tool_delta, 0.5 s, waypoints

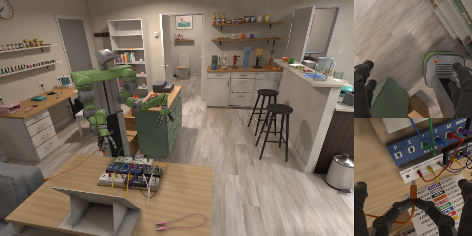R -547 792 1182, 13 86 -50, 87 -34 -36, 126, tips 18 -84 143, 18 82 143, -18 10 146, -18 -8 146. L -139 830 1672, 0 100 0, -81 0 -59, 126, tips 18 74 147, 18 -74 147, -18 -74 147, -18 74 147. Base. Camera 1775, -2 43 90, 100 4 0

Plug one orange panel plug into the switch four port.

R550478564526496467499t500500500i500500500m500484492r500515492 L500500500500500500500 B500500500
